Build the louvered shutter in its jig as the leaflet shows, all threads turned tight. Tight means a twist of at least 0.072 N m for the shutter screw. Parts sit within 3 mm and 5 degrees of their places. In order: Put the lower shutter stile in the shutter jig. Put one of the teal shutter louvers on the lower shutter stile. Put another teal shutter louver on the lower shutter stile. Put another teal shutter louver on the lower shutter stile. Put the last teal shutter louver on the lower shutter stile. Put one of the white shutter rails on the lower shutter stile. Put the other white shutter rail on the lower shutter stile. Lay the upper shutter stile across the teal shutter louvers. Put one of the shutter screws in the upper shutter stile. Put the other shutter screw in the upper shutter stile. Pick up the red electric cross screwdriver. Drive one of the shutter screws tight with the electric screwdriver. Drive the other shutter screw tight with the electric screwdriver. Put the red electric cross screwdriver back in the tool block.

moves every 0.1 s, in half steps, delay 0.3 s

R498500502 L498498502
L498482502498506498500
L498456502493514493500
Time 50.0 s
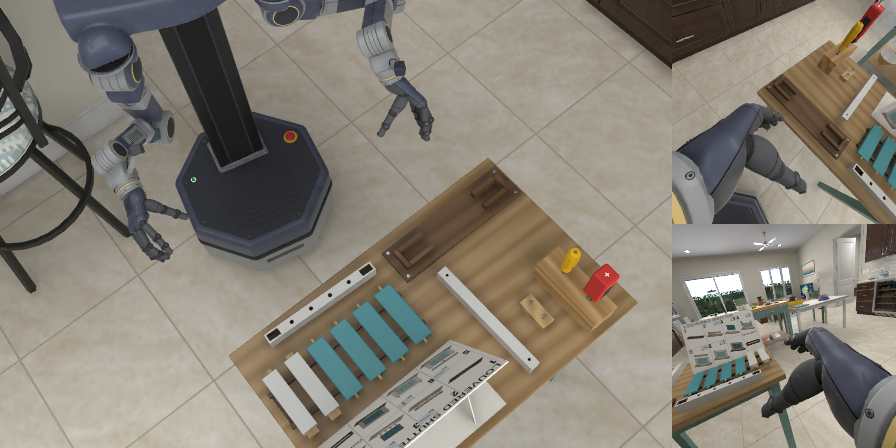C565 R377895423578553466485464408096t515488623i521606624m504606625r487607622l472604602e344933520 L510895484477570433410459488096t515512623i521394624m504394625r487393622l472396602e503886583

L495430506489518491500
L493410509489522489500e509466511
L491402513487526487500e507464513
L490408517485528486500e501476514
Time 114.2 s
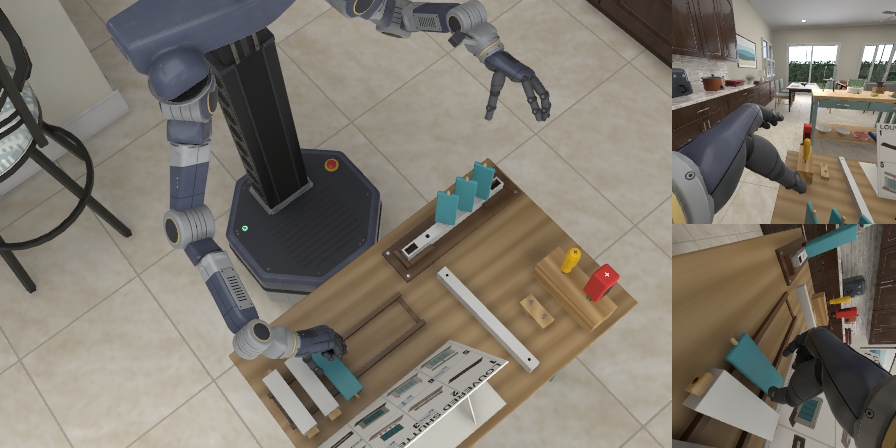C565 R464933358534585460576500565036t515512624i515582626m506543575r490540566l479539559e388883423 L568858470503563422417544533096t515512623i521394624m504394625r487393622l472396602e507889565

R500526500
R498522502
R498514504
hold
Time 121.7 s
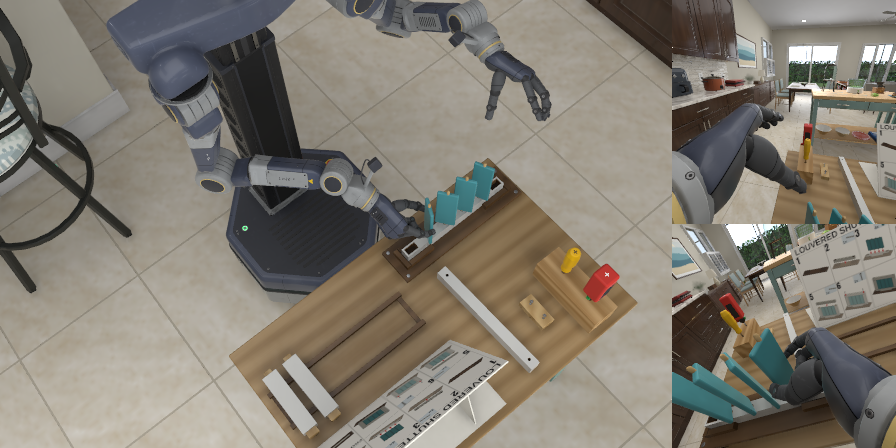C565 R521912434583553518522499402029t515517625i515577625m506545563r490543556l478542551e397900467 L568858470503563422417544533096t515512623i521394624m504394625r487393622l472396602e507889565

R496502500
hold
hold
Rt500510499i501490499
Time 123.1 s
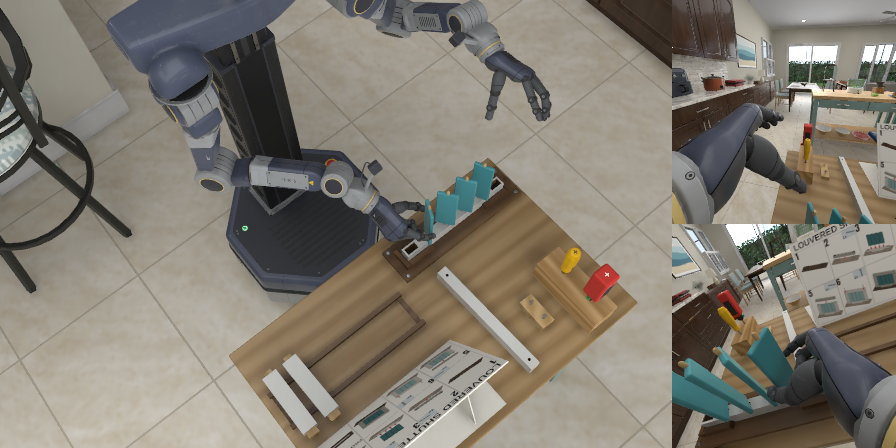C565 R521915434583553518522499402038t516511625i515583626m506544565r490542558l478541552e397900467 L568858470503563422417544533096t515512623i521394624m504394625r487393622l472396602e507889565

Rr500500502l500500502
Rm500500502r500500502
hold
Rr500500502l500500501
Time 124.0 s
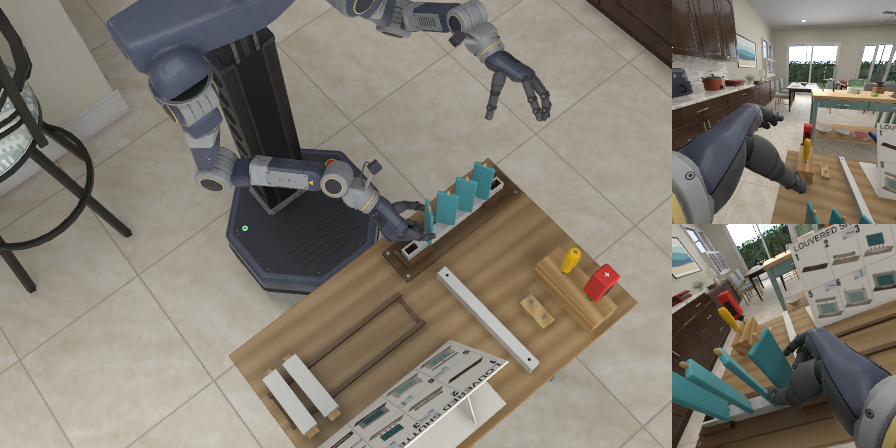C565 R521914434583553518522499402038t515510625i515582626m506544574r490540566l479539559e397900467 L568858470503563422417544533096t515512623i521394624m504394625r487393622l472396602e507889565

R441484448504522517500t500503500i500499500
R439498431506526517500t500501500i500498500
R441508424506526517500t501507499i501492499m500500499r500500498l500500499
R444514420504524517500t500502500i500501500m500500501r499500500l500500501
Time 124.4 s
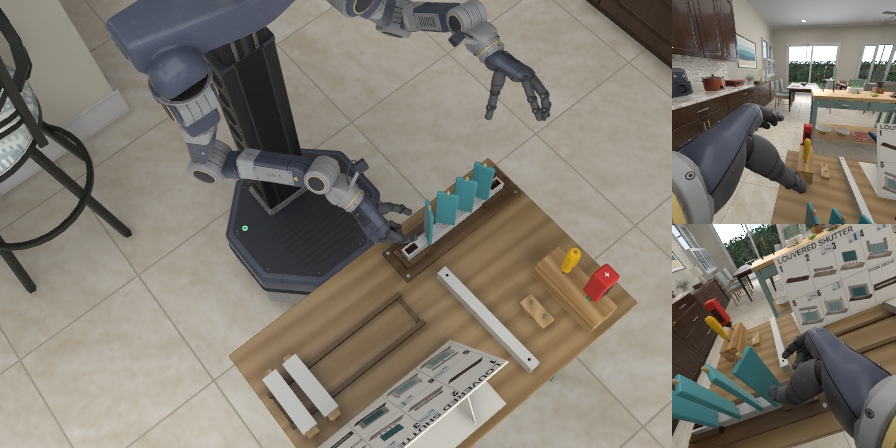C565 R509908428581558511513501401032t515513625i515578626m506544574r490540566l479539559e393900473 L568858470503563422417544533096t515512623i521394624m504394625r487393622l472396602e507889565

R444516420504524519500i500503500
R444518422506526519500m500500501r500500501
R443520424506528519500t500499500
R444520422506528519500
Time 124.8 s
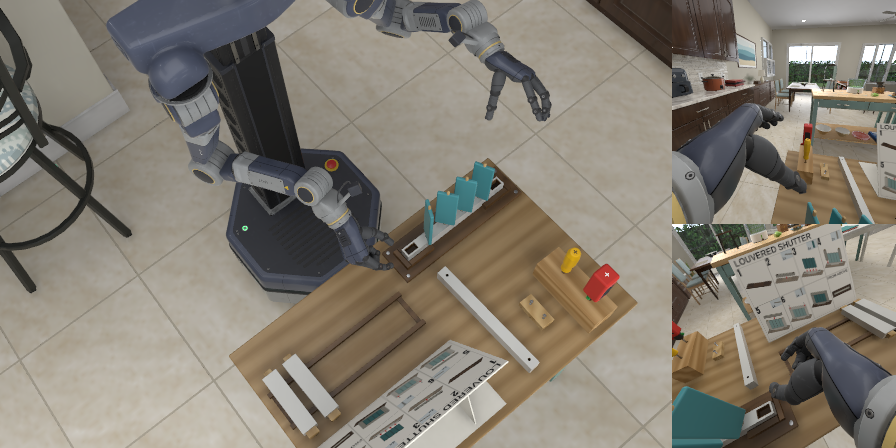C565 R497910411574568499494506400027t515517624i516575625m506544574r490540566l479539559e394900472 L568858470503563422417544533096t515512623i521394624m504394625r487393622l472396602e508889565

R444520422506528519500
R443518424508528519500
R443516424508528519500e519496450
R443516424506528519500e518492446
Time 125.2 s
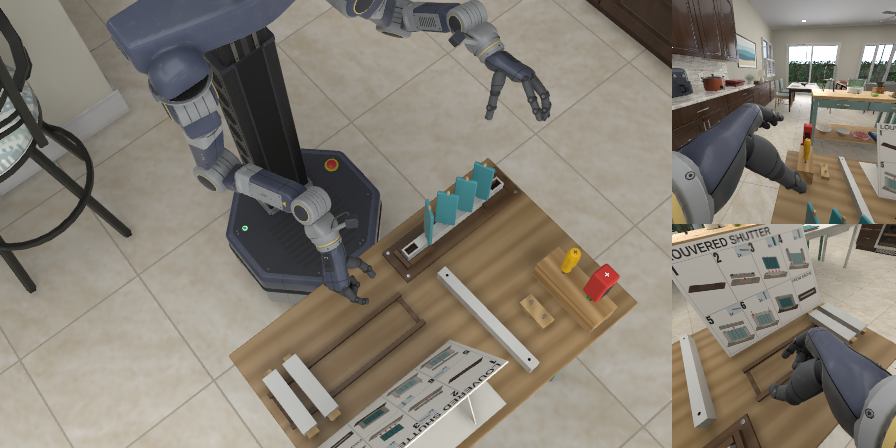C565 R484915393562578489472508404030t515516625i515578625m506544575r490540566l479539560e397900467 L568858470503563422417544533096t515512623i521394624m504394625r487393622l472396602e507889565

R442514422506528519500
R441512424506526519500
R441510424506526519500
R442512422506526517500
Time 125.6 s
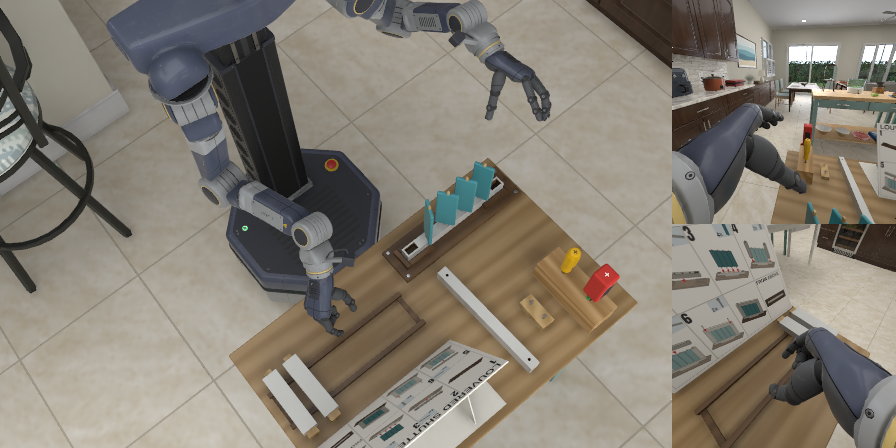C565 R472920375547586482451508413030t515516625i515578625m506544575r490540566l479539560e402899457 L568858470503563422417544533096t515512623i521394624m504394625r487393622l472396602e508889565

R444516422506526517500
R447522426506524517500
R462530442507522515500
R478534464505518513500
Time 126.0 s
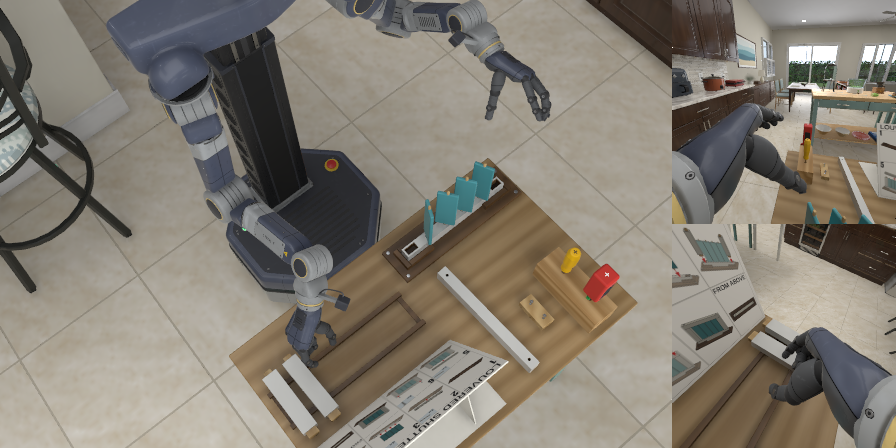C565 R458923358531593479434505425030t515516625i515578625m506544575r490540566l479539560e406896445 L568858470503563422417544533096t515512623i521394624m504394625r487393622l472396602e507889565

R489522485501512506500
R494506495500504502500
hold
hold
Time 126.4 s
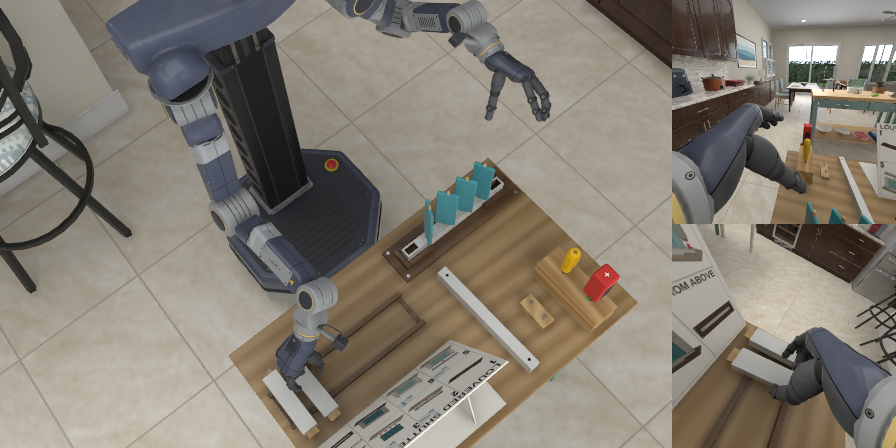C565 R451930346518596479423500436030t515516625i515578625m506544575r490540566l479539560e411891435 L568858470503563422417544533096t515512623i521394624m504394625r487393622l472396602e507889565

hold
R500500502
hold
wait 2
R500498502
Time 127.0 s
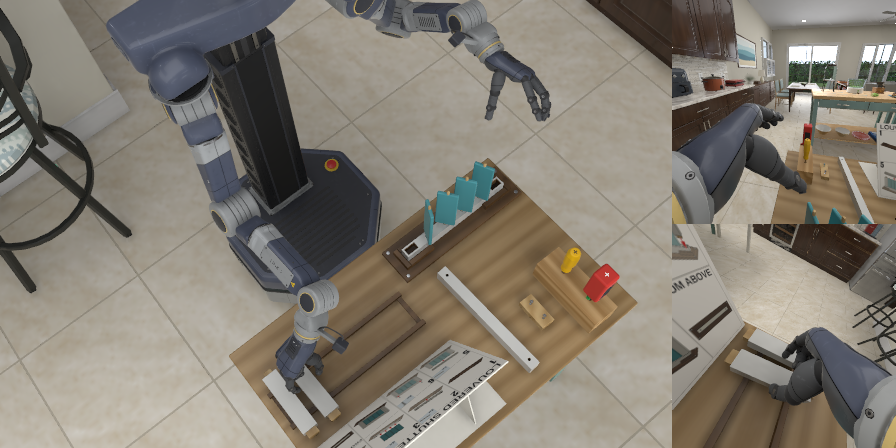C565 R451930346517596479423500436030t515516625i515578625m506544575r490540566l479539560e412890434 L568858470503563422417544533096t515512623i521394624m504394625r487393622l472396602e507889565

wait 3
R500514500
R500530500
R500532500
R500528500
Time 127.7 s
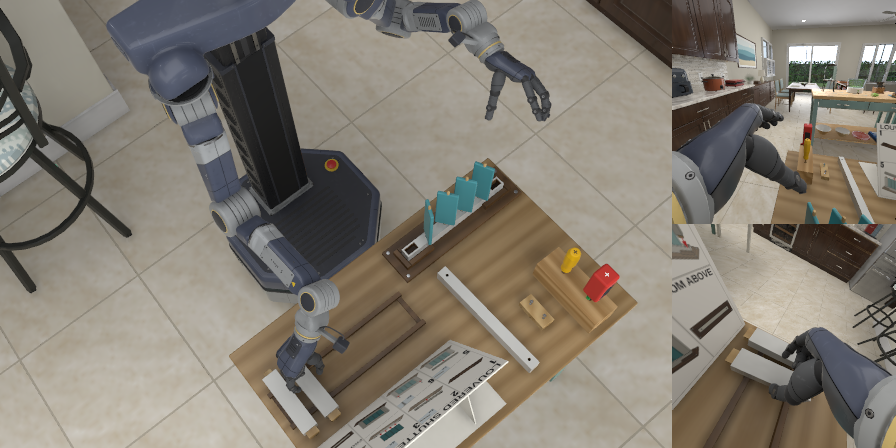C565 R451930346518596479423500436030t515516625i515578625m506544575r490540566l479539560e412890434 L568858470503563422417544533096t515512623i521394624m504394625r487393622l472396602e507889565

R500526500
R498522502
R498512502
hold
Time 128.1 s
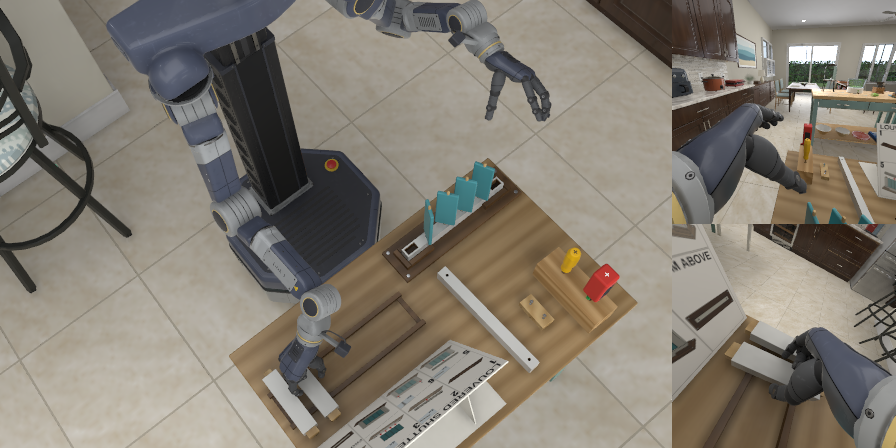C565 R451938346517596479423500436030t515516625i515578625m506544575r490540566l479539560e412890435 L568858470503563422417544533096t515512623i521394624m504394625r487393622l472396602e507889565

hold
Rt500506500i500495500
hold
Rt500506500i500495500
Rt500501500i500499500
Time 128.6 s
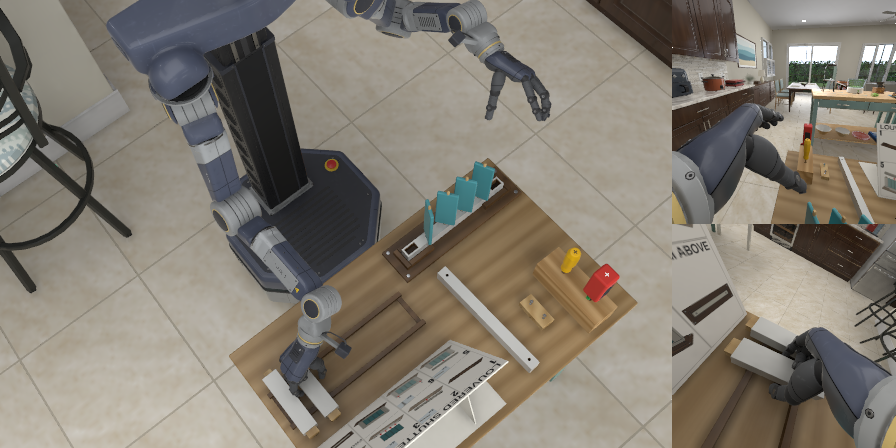C565 R451940346517596479423500436030t515516625i515578625m506544575r490540566l479539560e412891435 L568858470503563422417544533096t515512623i521394624m504394625r487393622l472396602e507889565

Rt501512497i501488497m500500498r500500498l500500498
Rt502525493i503475493m500500497r500500497
Rt503533488i504468488m500500497l501500497
Rm500500497r500500497
Rt503532489i505468489m500500497r500500497l501500497
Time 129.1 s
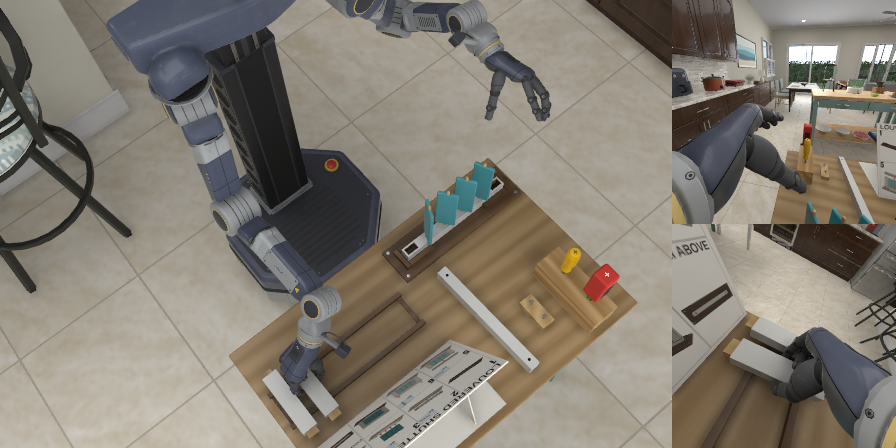C565 R451940346517596479423500436021t515522624i516572625m506544574r490540565l479539559e412891435 L568858470503563422417544533096t515512623i521394624m504394625r487393622l472396602e507889565

Rt503531490i506469490m500500497r500500497
Rt502528491i503471491m500500497r500500497l500500498
Rt505527492i497473491m500500497r500500497l500500498
Rt507526492i497474491m500500497l500500498
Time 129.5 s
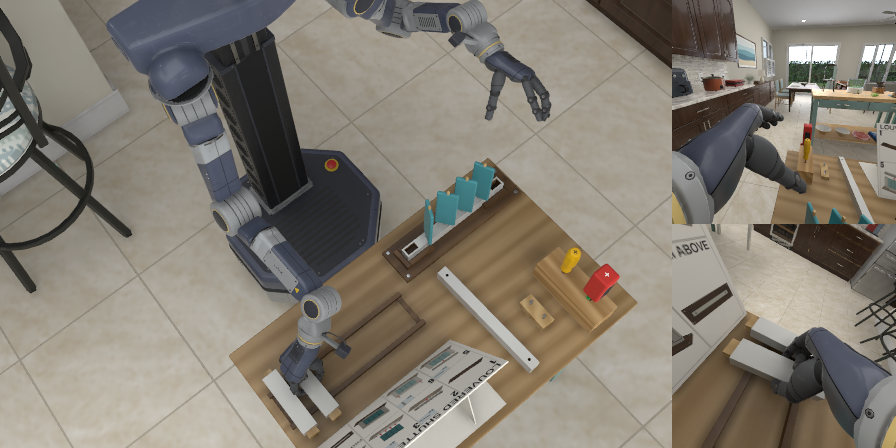C565 R451940346517596479423500436019t515524624i520572625m506544570r490540562l479539556e412891435 L568858470503563422417544533096t515512623i521394624m504394625r487393622l472396602e507889565

R498484502t507523493i501477493m500500497r500501498l500501498
R498456502t505520495i501480495m500500497l500501498
R500442502500494502500t502518496i502482496r499501498
R506442505498486504500t500516496i502484496m500501498r499501499l500501499
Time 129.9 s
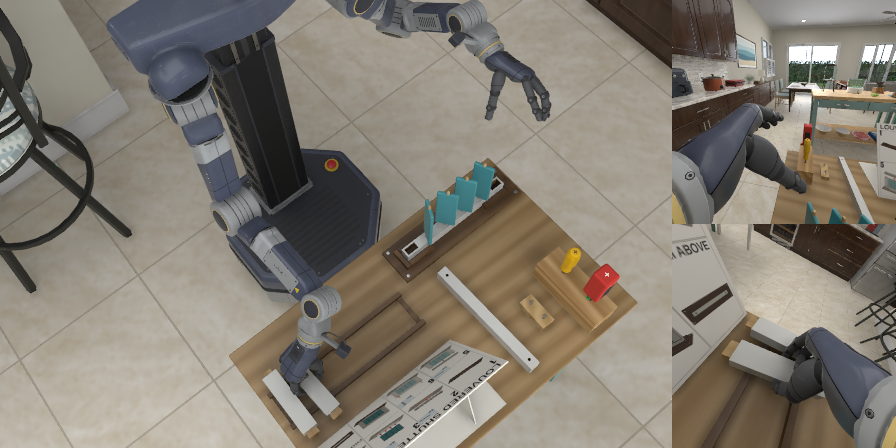C565 R451940346517596479423500436020t515523624i515572625m506544566r491540559l479540553e412891435 L568858470503563422417544533096t515512623i521394624m504394625r487393622l472396602e507889565

R514454516493478507500i502485496r499501499e487506505
R527470527491472511500t500515497i503486497r500502499l500501499
R536484540491468513500t500517496i503483496
R545488553489466513500t500520495i503479495
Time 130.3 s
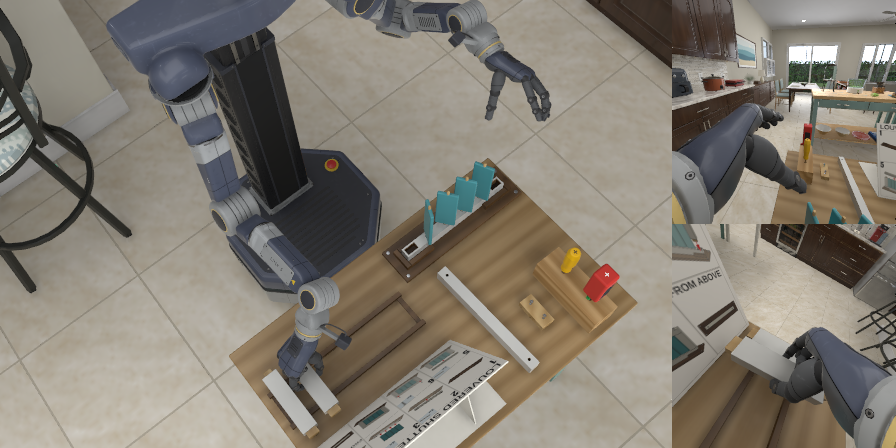C565 R452928347517596479428497431021t517523624i514572625m506545563r490541557l478541551e411891435 L568858470503563422417544533096t515512623i521394624m504394625r487393622l472396602e507889565

R548494565489466513500t501522494i503478494
R547496573491468513500
R544496581491468513500
R541494589489468513500
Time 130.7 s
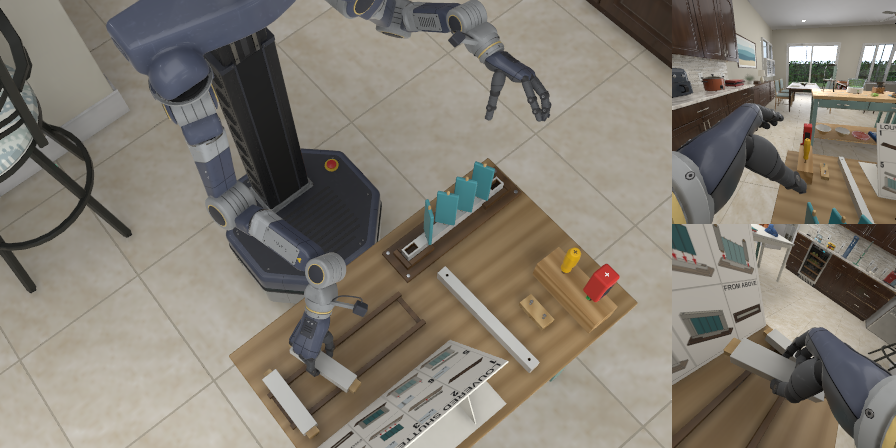C565 R461924356513596475448485416021t516523624i515572625m506545563r490543556l478542551e408894440 L568858470503563422417544533096t515512623i521394624m504394625r487393622l472396602e507889565

R539492592489468513500
R534490596489468513500
R532488598489468513500
R530486598487468513500
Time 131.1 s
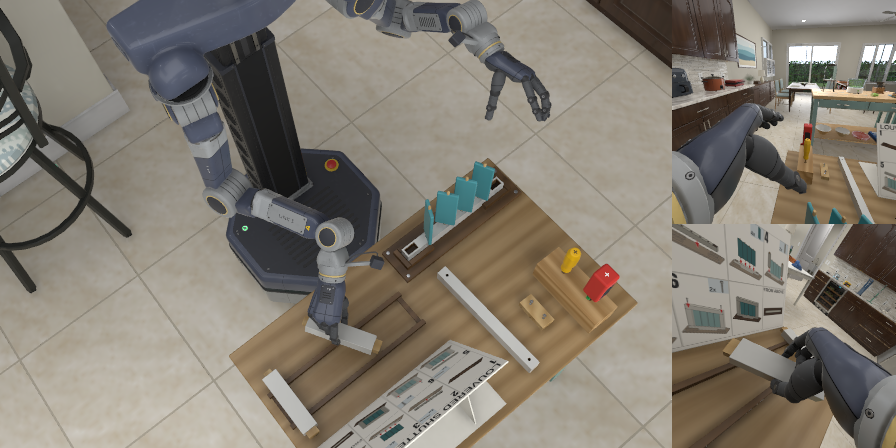C565 R471923375510595470472474408021t516523624i516572625m506545563r490543556l478542551e405898450 L568858470503563422417544533096t515512623i521394624m504394625r487393622l472396602e507889565

R528484599486470515500
R524480599486470515500
R522478597486470515500
R522476597484470514500
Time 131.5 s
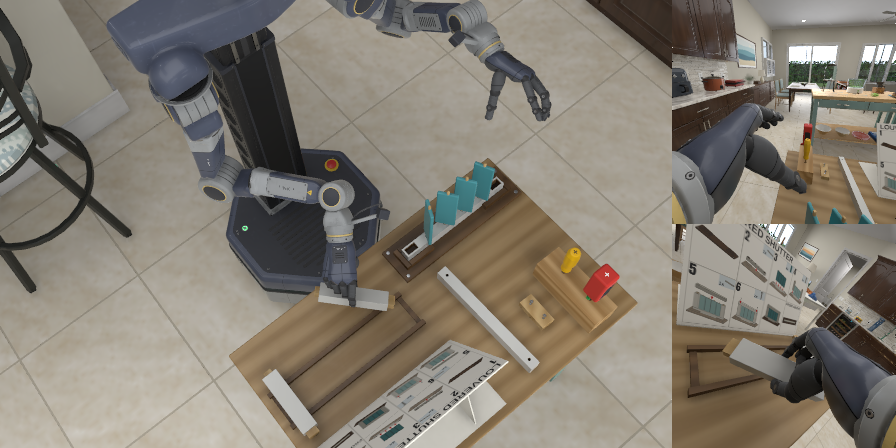C565 R478921396508592463498463407021t516523624i516572625m506545563r490543556l478542551e400900461 L568858470503563422417544533096t515512623i521394624m504394625r487393622l472396602e508889565

R522474595484470516500
R521474591484472516500
R521472589482472514500
R521470587482472514500
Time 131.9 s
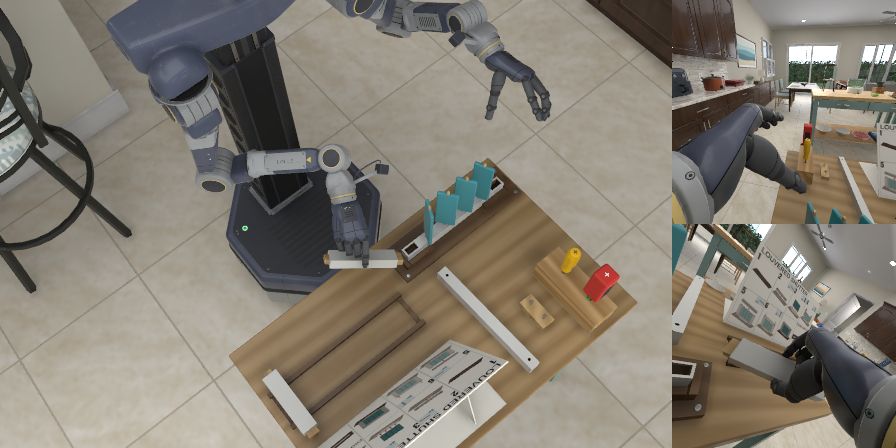C565 R484915418507588454524454415021t516523624i516572625m506545563r490543556l478542551e396901466 L568858470503563422417544533096t515512623i521394624m504394625r487393622l472396602e508889565

R524468583482472514500
R524468581482472516500
R526468577480472516500e548494463
R527470573480474514500
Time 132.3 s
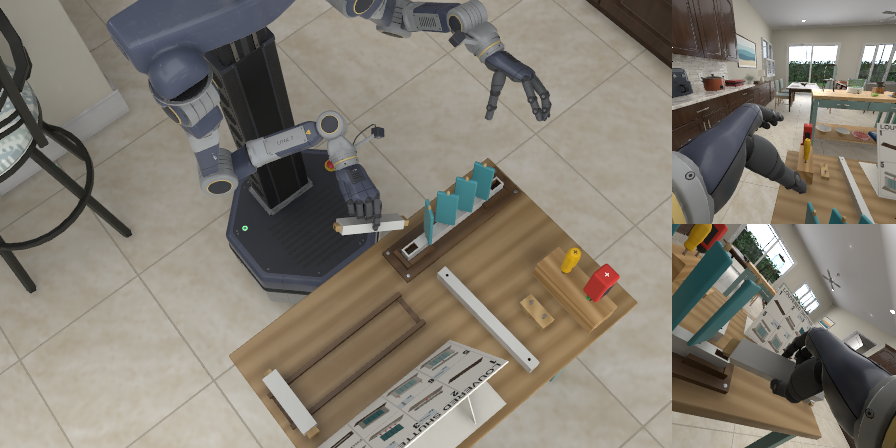C565 R489909437508582444547447429021t516523624i516572625m506545563r490543556l478542551e397900465 L568858470503563422417544533096t515512623i521394624m504394625r487393622l472396602e508889565

R529470567480474514500
R532468566480474516500
R534468562478474516500
R538470558478474514500
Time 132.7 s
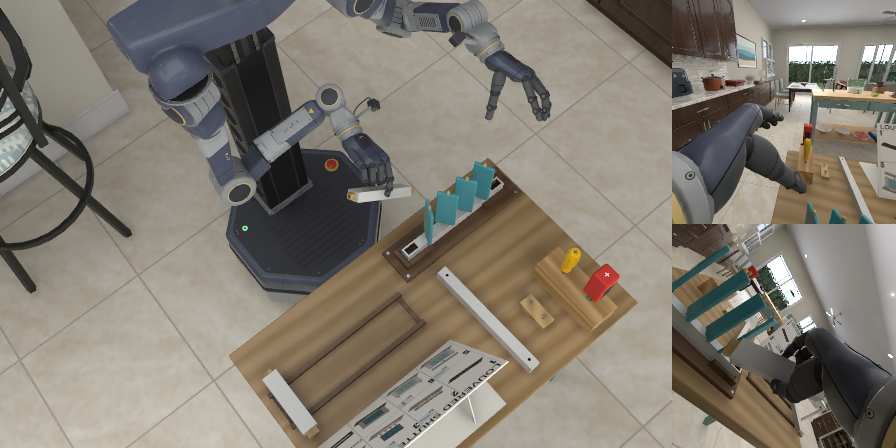C565 R495902453512574434566444449021t516523624i516572625m506545563r490543556l478542551e407899458 L568858470503563422417544533096t515512623i521394624m504394625r487393622l472396602e508889565

R541470550480474514500
R546472545480474514500
R550474541478474514500
R555476536478474514500
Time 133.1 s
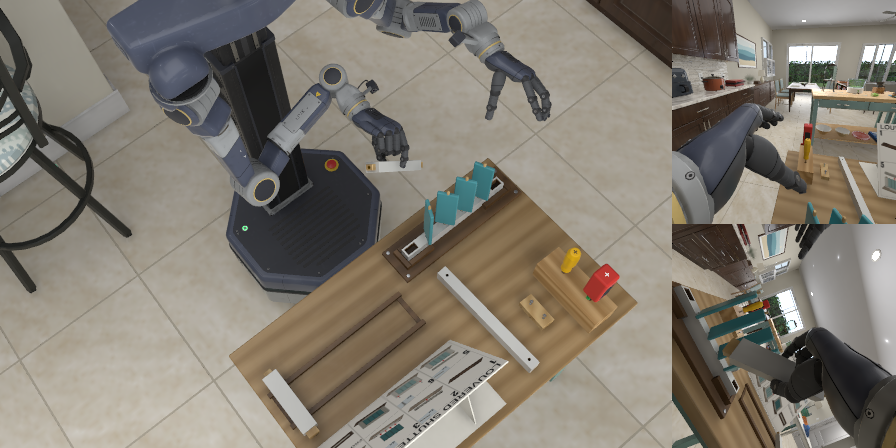C565 R504895466517564425580447473021t516523624i516572625m506545563r490543556l478542551e421896455 L568858470503563422417544533096t515512623i521394624m504394625r487393622l472396602e508889565

R559480528478474514500
R564484521478474514500
R569488515478474514500e542472486
R574492508478474514500
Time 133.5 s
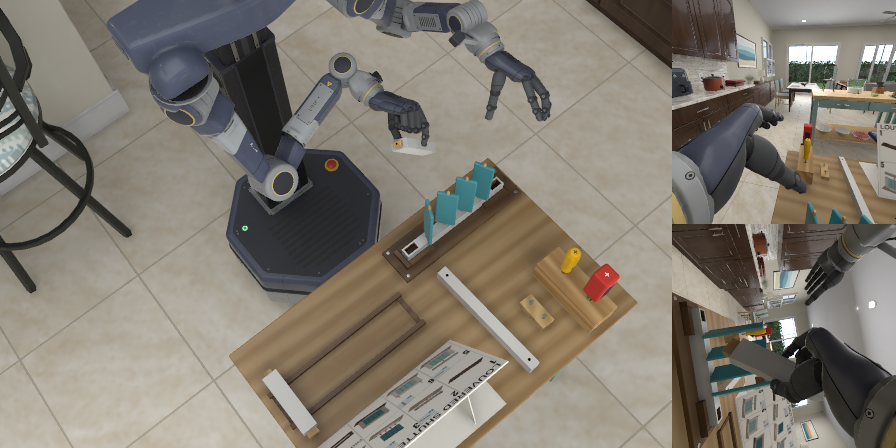C565 R516889474526553419589454498021t516523624i516572625m506545563r490543556l478542551e433891455 L568858470503563422417544533096t515512623i521394624m504394625r487393622l472396602e508889565

R580500500478474514500
R585510495478472514500
R586520487478472514500
R585530478478472514500
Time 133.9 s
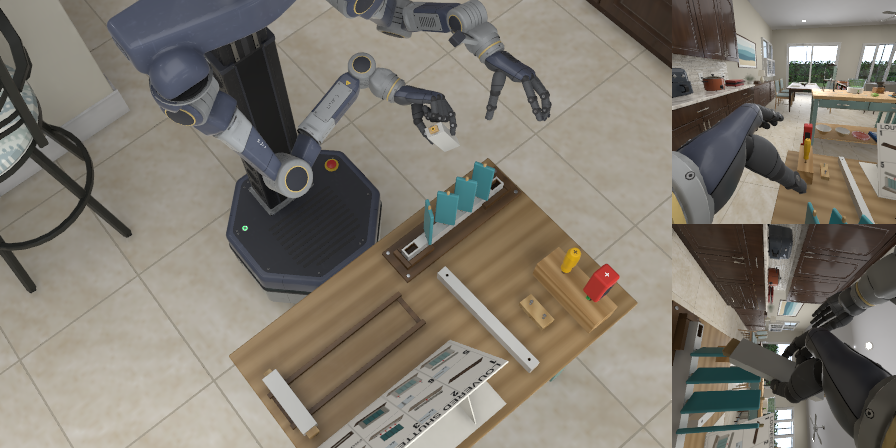C565 R533887477536543417591466522021t516523624i516572625m506545563r490543556l478542551e442885453 L568858470503563422417544533096t515512623i521394624m504394625r487393622l472396602e508889565

R579544476480472514500
R571560475480474514500
R553570477480476514500
R530570485483478512500
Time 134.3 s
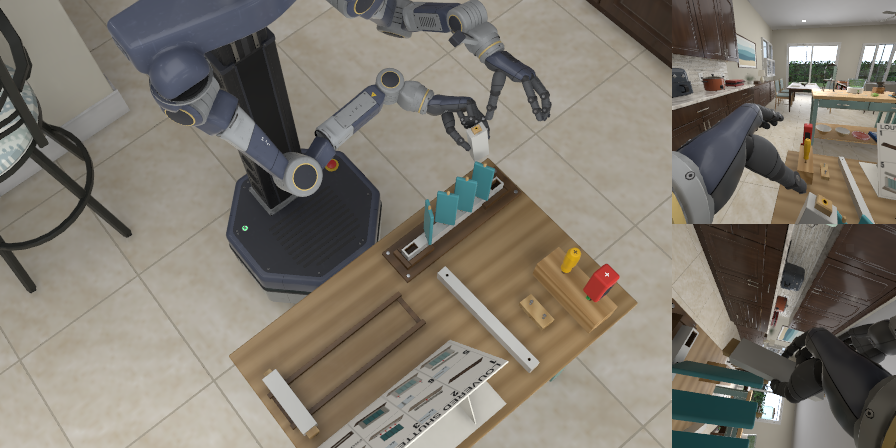C565 R553892474548533419588482545021t516523624i516572625m506545563r490543556l478542551e448879450 L568858470503563422417544533096t515512623i521394624m504394625r487393622l472396602e508889565

R513552491489482509500
R502526496
hold
R496500500
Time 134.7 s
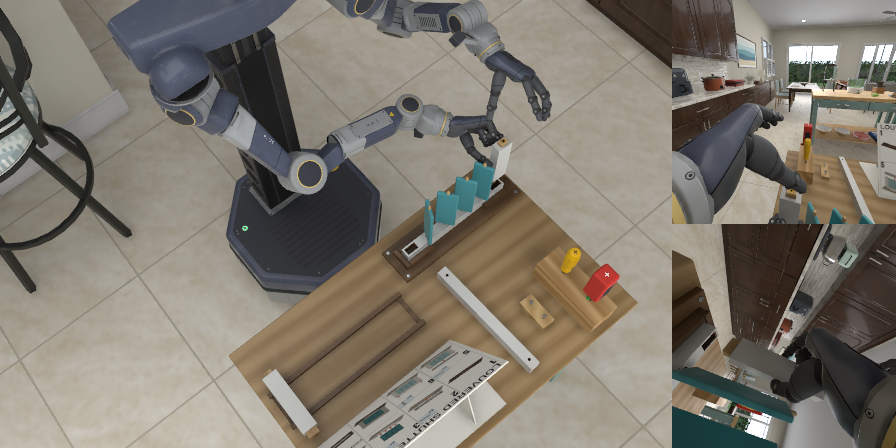C565 R564906471558527423580498560021t516523624i516572625m506545563r490543556l478542551e451875450 L568858470503563422417544533096t515512623i521394624m504394625r487393622l472396602e508889565

hold
hold
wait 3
R496498500
hold
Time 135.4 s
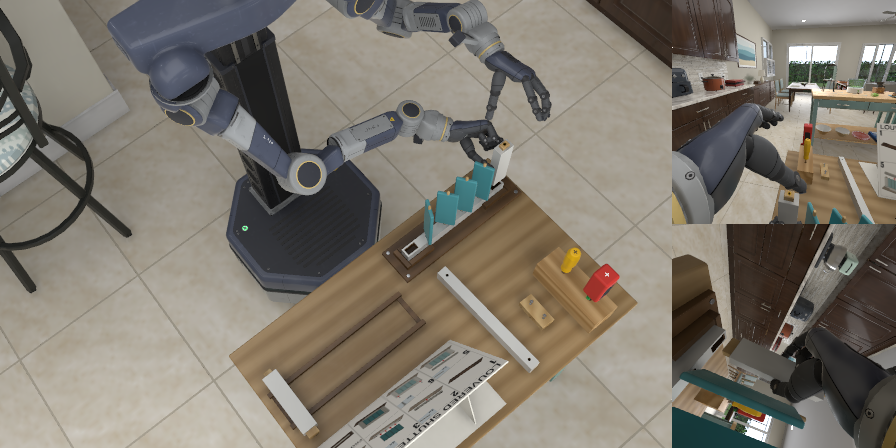C565 R564908470560528425578499562021t516523624i516572625m506545563r490543556l478542551e451876449 L568858470503563422417544533096t515512623i521394624m504394625r487393622l472396602e508889565

R496496500
R496496500
hold
R496500500
R496506502498500500500e506494503
R498514502496500498500
R498516502
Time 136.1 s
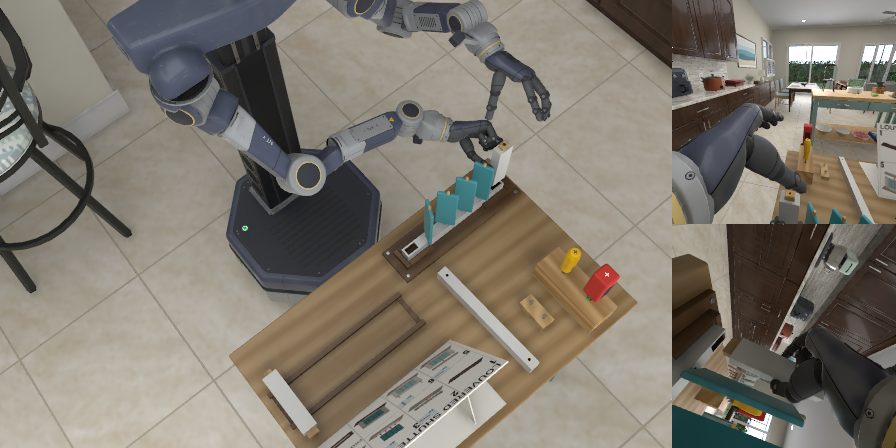C565 R564908470560528425579499562021t516523624i516572625m506545563r490543556l478542551e450876449 L568858470503563422417544533096t515512623i521394624m504394625r487393622l472396602e508889565

R496518502
R496516502
R498516500
R498516500
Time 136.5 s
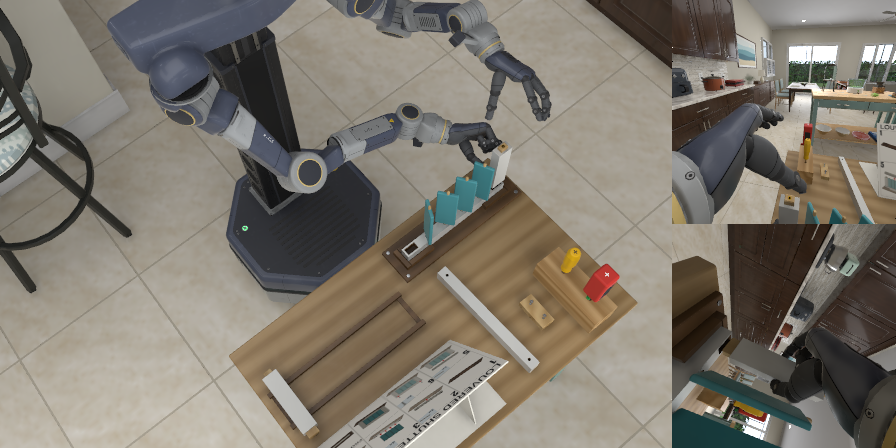C565 R564911470560526424579500562021t516523624i516572625m506545563r490543556l478542551e451875450 L568858470503563422417544533096t515512623i521394624m504394625r487393622l472396602e507889565

R498514502
R496508502
hold
R496500500
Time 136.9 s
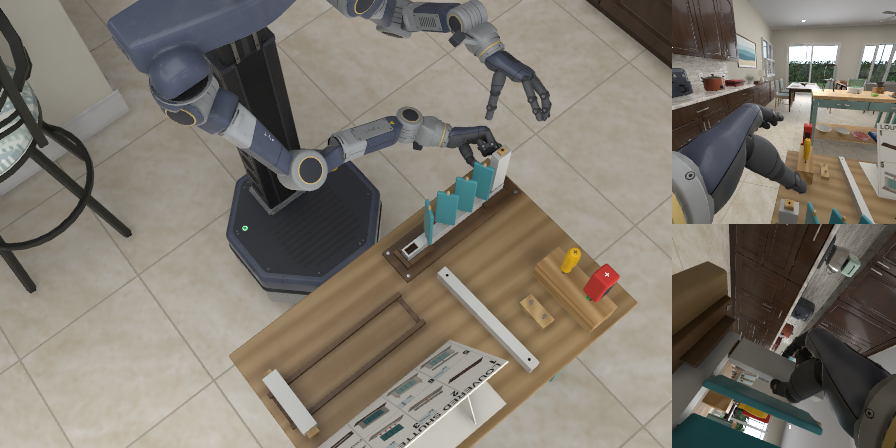C565 R564915470560526424579499562021t516523624i516572625m506545563r490543556l478542551e451876451 L568858470503563422417544533096t515512623i521394624m504394625r487393622l472396602e507889565

hold
Rt501517496i501483496
Rt500506499i500494499
Rt500499500i500501500
Rt501498500i501502500
Rt501497500i501503500
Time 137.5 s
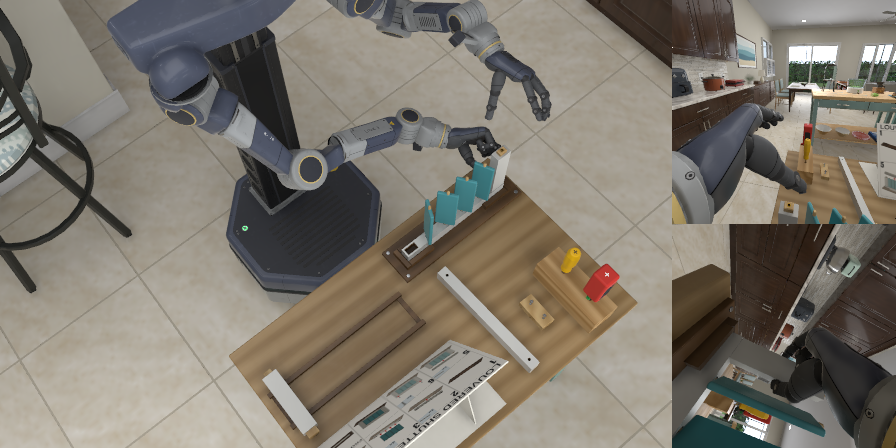C565 R564916470560526424578499562021t515523624i516572625m506545563r490543556l478542551e451876452 L568858470503563422417544533096t515512623i521394624m504394625r487393622l472396602e507889565

R498498500t501496500i501503500
Rt500495500i500504500m500499505r500498504l500498504
Ri499502500m500499506r500499503l500499503
Ri499500500m500500506r500498507l501498506
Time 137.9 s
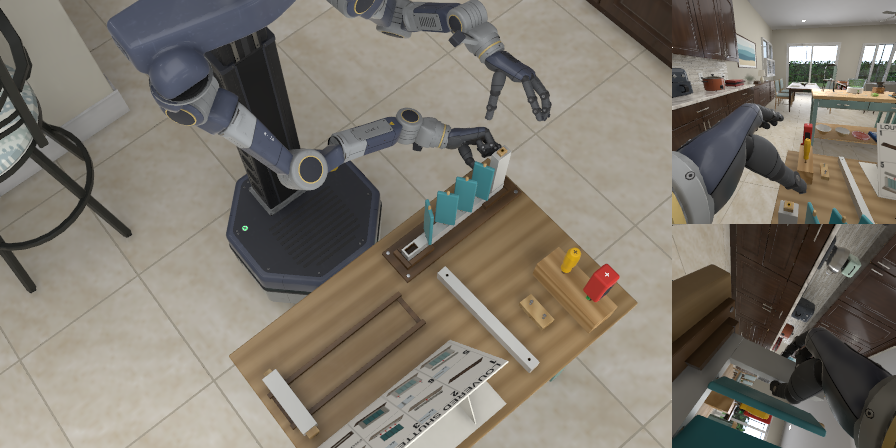C565 R564916470560526424579500562025t516520624i516576625m506545563r490543556l478542551e451876452 L568858470503563422417544533096t515512623i521394624m504394625r487393622l472396602e507889565

Rm500500506l501499503
Rm500500505r500500504l500500502
Rm500499504r500500502l500500502
Rr500500502
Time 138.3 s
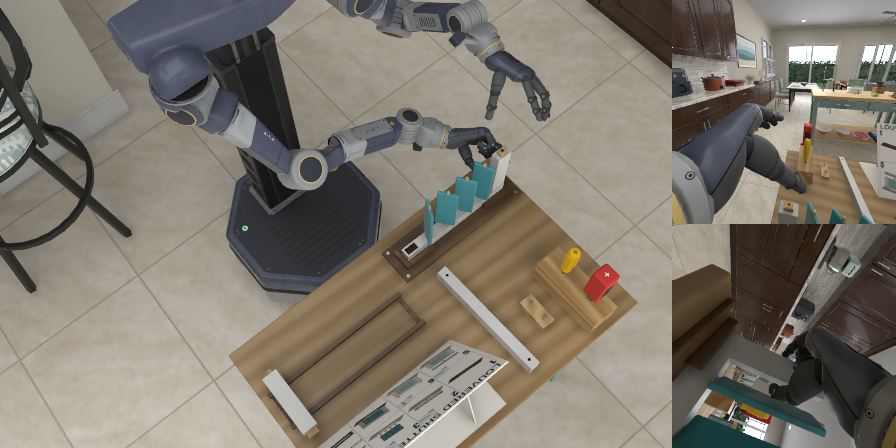C565 R564916470560526424579500562030t515516624i515578625m506544569r490541561l479540556e451876452 L568858470503563422417544533096t515512623i521394624m504394625r487393622l472396602e507889565

R496496504l501499503
R484482514r500500502l500500502
R473468529500502500500l500500501
R462456534505508494500
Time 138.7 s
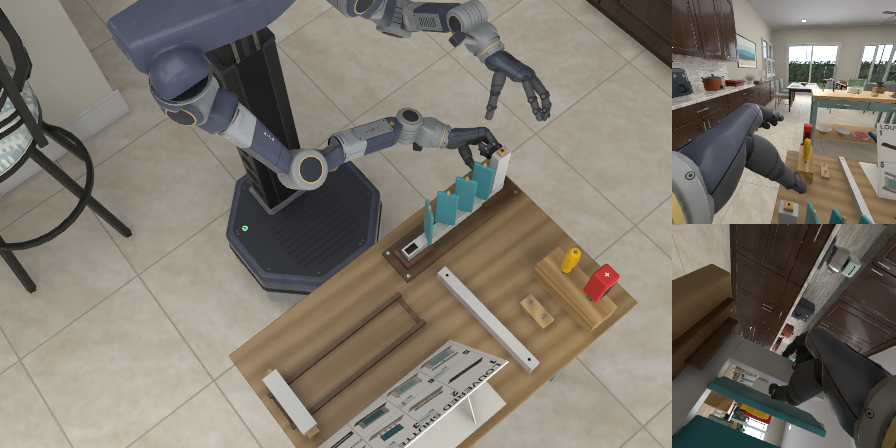C565 R564916470560526424579500562030t515516624i515577625m506543574r490541565l478539558e451876452 L568858470503563422417544533096t515512623i521394624m504394625r487393622l472396602e507889565

R455448532509516487500
R444450516512522481500
R438454498514526479500
R434460477514528479500
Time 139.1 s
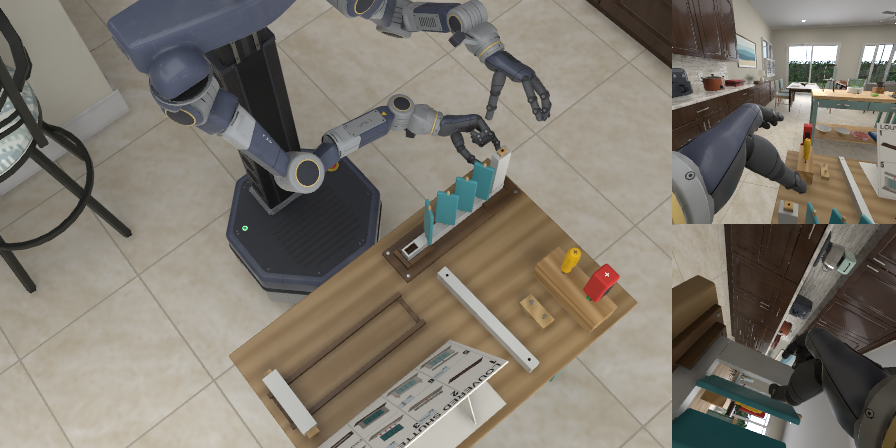C565 R558908476558526423581496559030t515516624i515577625m506543574r490541566l478539560e449878451 L568858470503563422417544533096t515512623i521394624m504394625r487393622l472396602e507889565

R431466463514526479500e465522486
R431472451514526479500e460522482
R431476445514528479500e457524486
R432482441514528479500
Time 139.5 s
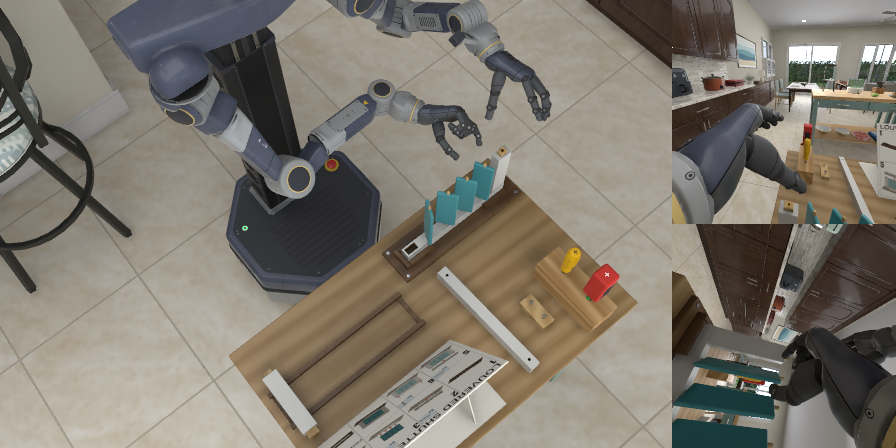C565 R544899474547528416588478541030t515516624i515577625m506543574r490541566l478539560e443883451 L568858470503563422417544533096t515512623i521394624m504394625r487393622l472396602e507889565

R434486437514528477500
R436488435512526477500
R436490433512526479500
R438492433514528479500
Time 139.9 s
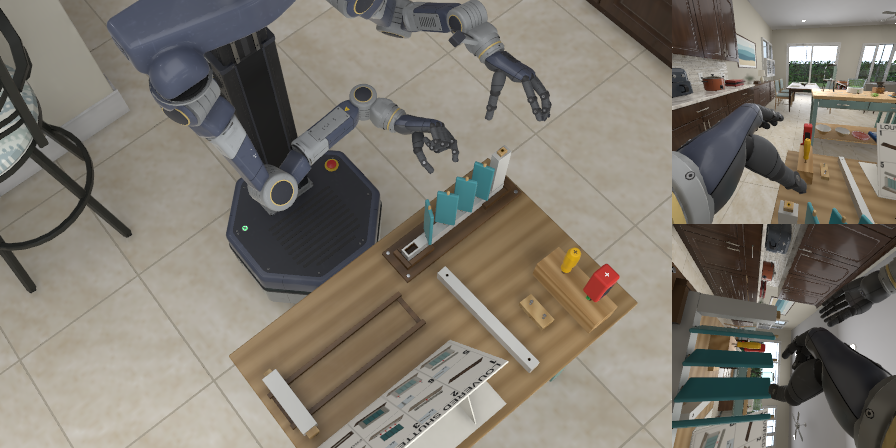C565 R529895462534532412589460520030t515516624i515577625m506543574r490541566l478539560e433888447 L568858470503563422417544533096t515512623i521394624m504394625r487393622l472396602e508889565

R440492434514528479500
R441494432514526479500e451514503
R441498432516526480500
R443500432516526480500
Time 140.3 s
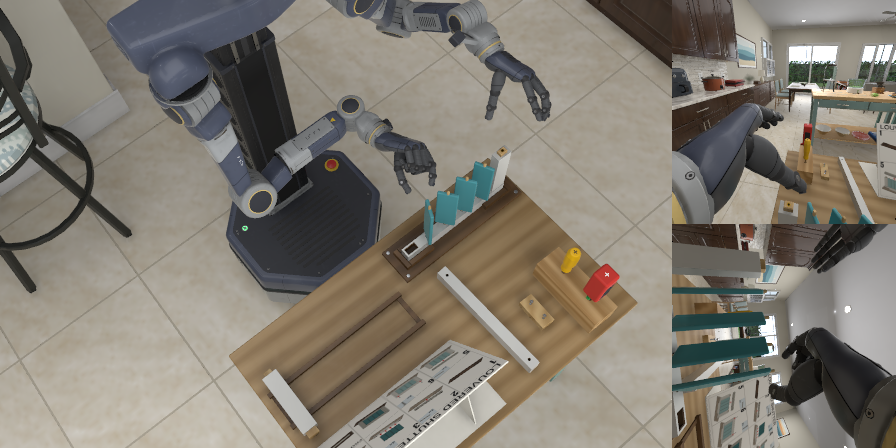C565 R515893447522537410583445497030t515516624i515577625m506543574r490541566l478539560e420894447 L568858470503563422417544533096t515512623i521394624m504394625r487393622l472396602e508889565

R445500432514526481500
R445500432514526481500
R445502432514526479500
R447504432514526479500
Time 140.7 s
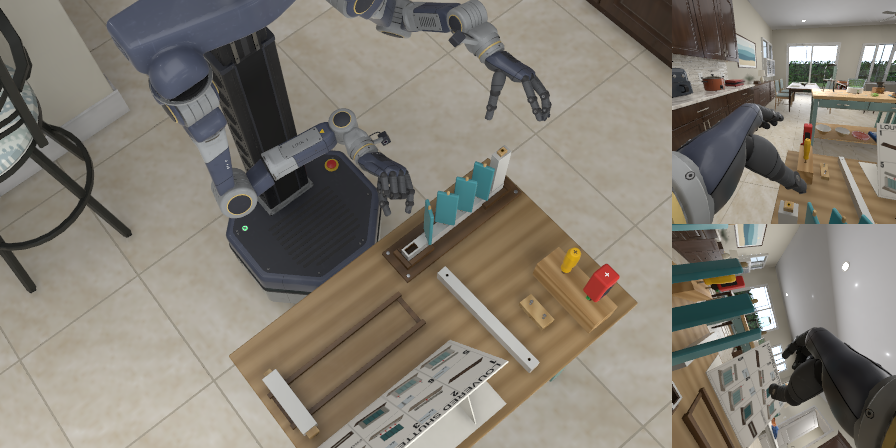C565 R503893432511546412571435475030t515516624i515577625m506543574r490541566l478539560e409897449 L568858470503563422417544533096t515512623i521394624m504394625r487393622l472396602e508889565

R447504432514526479500e476506522
R447506430514526479500e480504520
R449508430516524480500e484502520
R449508432516524480500
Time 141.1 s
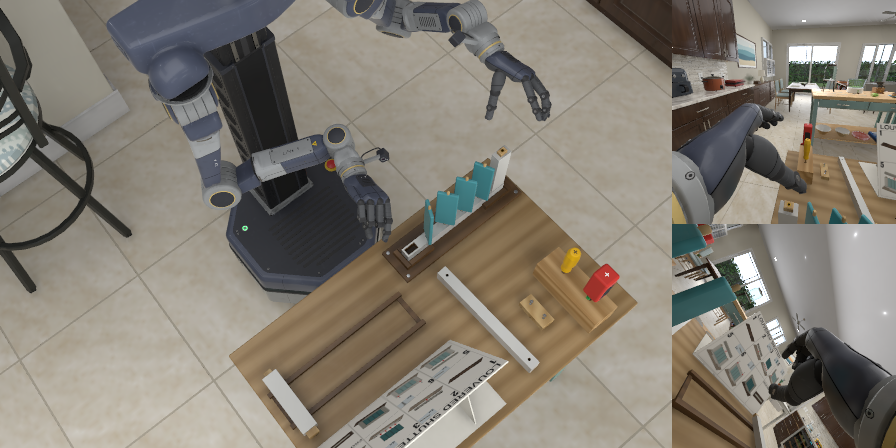C565 R491894417502555417554429454030t515516624i515577625m506543574r490541566l478539560e400899456 L568858470503563422417544533096t515512623i521394624m504394625r487393622l472396602e508889565

R449510432514526479500
R449512430514526479500
R449512430516524480500
R449512430516524480500
